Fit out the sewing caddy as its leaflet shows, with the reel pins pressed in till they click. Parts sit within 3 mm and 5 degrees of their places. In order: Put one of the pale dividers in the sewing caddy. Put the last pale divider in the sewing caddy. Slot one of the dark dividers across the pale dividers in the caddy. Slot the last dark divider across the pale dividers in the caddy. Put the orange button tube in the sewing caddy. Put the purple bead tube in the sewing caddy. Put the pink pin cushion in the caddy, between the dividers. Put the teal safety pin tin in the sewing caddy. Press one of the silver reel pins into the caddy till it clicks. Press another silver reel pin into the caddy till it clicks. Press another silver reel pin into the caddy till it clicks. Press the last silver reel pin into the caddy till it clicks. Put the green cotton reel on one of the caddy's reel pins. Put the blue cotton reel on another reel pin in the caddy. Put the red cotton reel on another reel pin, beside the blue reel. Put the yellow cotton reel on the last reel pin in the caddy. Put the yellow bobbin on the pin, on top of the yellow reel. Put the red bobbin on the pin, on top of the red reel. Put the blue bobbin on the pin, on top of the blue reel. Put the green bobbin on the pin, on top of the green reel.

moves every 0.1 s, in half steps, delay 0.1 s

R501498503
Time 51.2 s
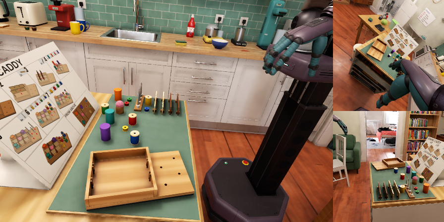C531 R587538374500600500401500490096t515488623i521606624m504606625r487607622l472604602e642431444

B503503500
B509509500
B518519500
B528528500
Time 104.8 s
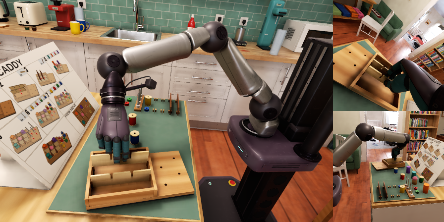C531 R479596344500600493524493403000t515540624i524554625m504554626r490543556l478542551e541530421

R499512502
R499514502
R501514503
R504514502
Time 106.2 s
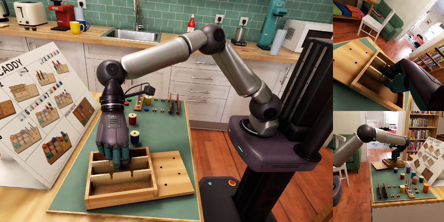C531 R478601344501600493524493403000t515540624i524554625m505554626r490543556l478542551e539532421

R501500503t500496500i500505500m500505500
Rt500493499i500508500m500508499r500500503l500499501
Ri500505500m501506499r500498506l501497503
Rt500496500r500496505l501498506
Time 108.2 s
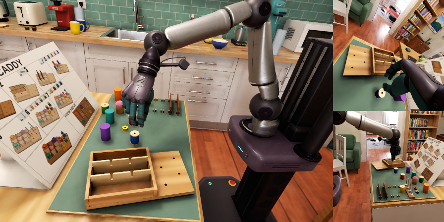C531 R489586375499600495464495407015t515532624i524562625m506562625r490540566l478539560e576507431

R536514598501548498500
R536514598504548497500
R537514597504548497500
R539514598504548497500
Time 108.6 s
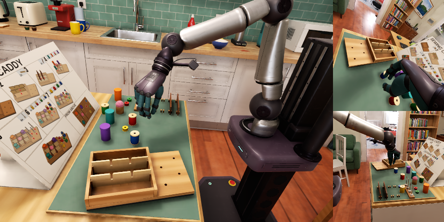C531 R495589390499600496440496420015t515532624i524562625m506562625r490540566l478539560e589503428

R539514598501550498500
R539514598501548498500
R537514597501548498500
R537516597503548499500
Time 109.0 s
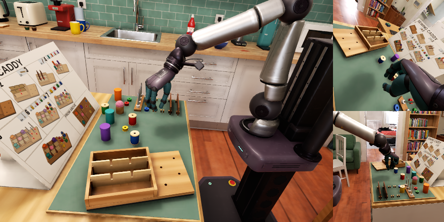C531 R501591406499600497420497440015t515532624i524562625m506562625r490540566l478539560e600501422

R537516597503548499500
R537516597503550499500
R535514596503548499500
R534514598504548497500
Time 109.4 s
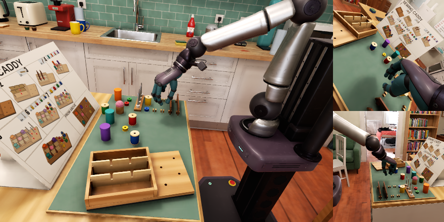C531 R506594422499600498407498464015t515532624i524562625m506562625r490540566l478539560e607501417

R535514596502548496500
R533514588501544498500
R528510576501538498500
R520508552503524499500
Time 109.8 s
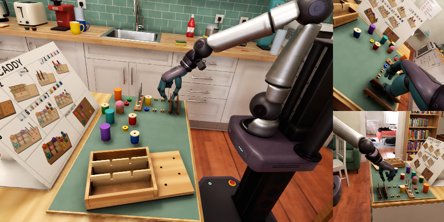C531 R512596437500600499400499490015t515532624i524562625m506562625r490540566l478539560e610501414

hold
hold
R501500503500502500500
hold
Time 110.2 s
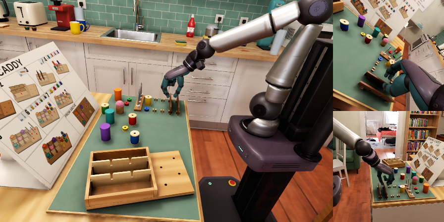C531 R514597444500600500400500501015t515532624i524562625m506562625r490540566l478539560e610501413

hold
hold
R502512501501500503500
R502524501501500507500
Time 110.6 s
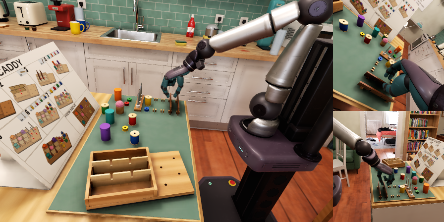C531 R514597444500600500400500502015t515532624i524562625m506562625r490540566l478539560e610501414

R502536501500502509500
R502536501500502509500
R504532502
R502526501
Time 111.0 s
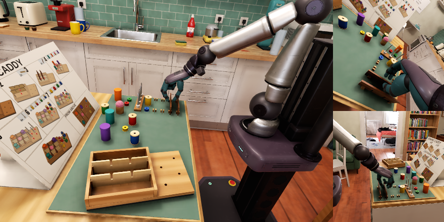C531 R514602444495600500400495502015t515532624i524562625m506562625r490540566l478539560e609501415

R502518501
hold
hold
hold
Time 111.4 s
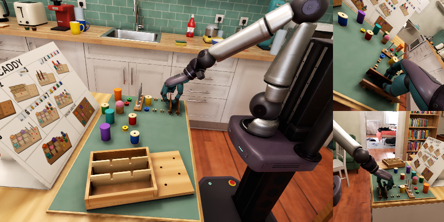C531 R514605444495600500400495502015t515532624i524562625m506562625r490540566l478539560e607501417

hold
Rt500504500i500496500m500495500
hold
Ri500496500m500495500
Rt500503500i500496500m500495500
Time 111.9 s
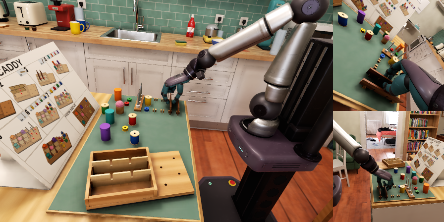C531 R514605444495600500400495502010t515534624i524559625m506559625r490540566l478539560e607501417

Rt500503500i500496500m500495500
Ri500496500m500495500
Rt499503500i500495500m500498500
Rt499500500i500499500
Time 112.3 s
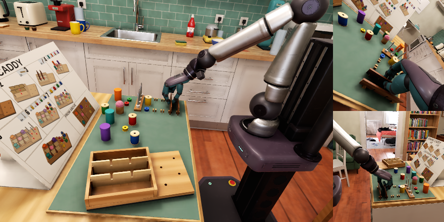C531 R514605444495600500400495502002t515537624i524555625m507554626r490540566l478539560e607501417

Rt501508497i499497498m499495497r500501499l501501499
Rt502516494i498494497m499492496r500500497l501500497
Rt503520492i498491496m499490494
Rt502519492r500500497l501500497
